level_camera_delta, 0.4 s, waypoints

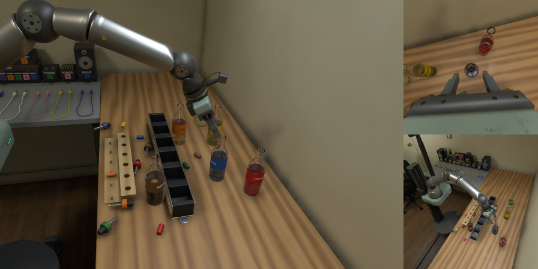R 80 450 762, 50 87 6, 11 0 -99, 56. Base. Camera 655, 5 53 85, 100 -9 0

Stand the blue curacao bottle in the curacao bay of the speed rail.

R526548502 B500500500
